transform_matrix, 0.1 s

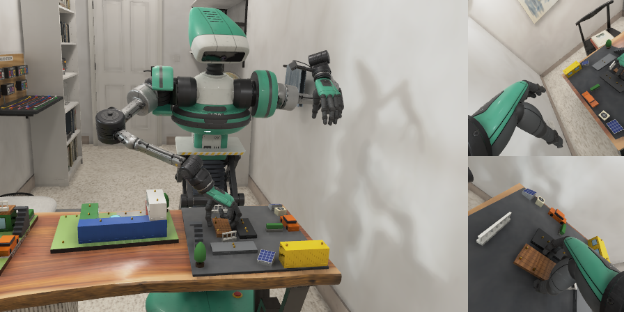R 453 -18 790, -1 0 -100, 2 100 0, 58, tips 15 10 124, 24 84 126, 7 83 126, -10 40 65, -21 39 60. L 360 328 1125, 0 -1 -100, -100 1 0, 96, tips 15 12 123, 21 -106 124, 4 -106 125, -13 -107 122, -28 -104 102. Base. Camera 1654 -231 1336, -95 19 -25, 19 98 5
right matrix: -1.000 0.021 -0.006 0.453 0.021 1.000 -0.002 -0.018 0.006 -0.002 -1.000 0.790; gripper: 0.058; thumb: 0.015 0.010 0.124; index: 0.024 0.084 0.126; middle: 0.007 0.083 0.126; ring: -0.010 0.040 0.065; little: -0.021 0.039 0.060
left matrix: -0.010 -1.000 0.002 0.360 -1.000 0.010 -0.007 0.328 0.007 -0.002 -1.000 1.125; gripper: 0.096; thumb: 0.015 0.012 0.123; index: 0.021 -0.106 0.124; middle: 0.004 -0.106 0.125; ring: -0.013 -0.107 0.122; little: -0.028 -0.104 0.102
base: 0.000 0.000 0.000

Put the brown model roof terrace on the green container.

right matrix: -1.000 0.022 -0.006 0.454 0.022 1.000 -0.002 -0.018 0.006 -0.002 -1.000 0.785; gripper: 0.059; ring: -0.010 0.040 0.066; little: -0.022 0.039 0.059
left matrix: -0.010 -1.000 0.002 0.360 -1.000 0.010 -0.007 0.328 0.007 -0.003 -1.000 1.126
